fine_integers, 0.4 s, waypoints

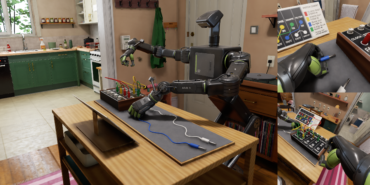R 446 -358 199, 6 41 -91, 94 28 19, 13, tips 17 27 106, 17 67 107, 6 44 75, -10 40 66, -21 39 60. L 627 38 9, -1 -50 -87, -100 7 -2, 9, tips 18 -30 106, 18 -63 108, 6 -43 75, -10 -40 66, -22 -39 59. Base. Camera 1173 1028 450, -48 -84 -27, -86 50 -3
44639,-35814,19907,-16873,-23469,-5581,1288,1731,2732,10621,1728,6684,10745,635,4356,7451,-970,4025,6605,-2098,3922,5988,62666,3843,927,18541,-19994,5237,857,1758,-2978,10638,1799,-6346,10763,643,-4324,7461,-968,-4042,6610,-2170,-3935,5942,0,0,0

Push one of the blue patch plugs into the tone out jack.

44632,-35795,19911,-16875,-23465,-5582,1321,1732,2725,10622,1717,6717,10736,631,4351,7429,-975,4031,6651,-2075,3924,6005,62709,3898,628,18556,-19995,5232,254,1770,-3237,10633,1820,-5742,10756,638,-4330,7471,-968,-4044,6595,-2154,-3935,5953,0,-6,-1
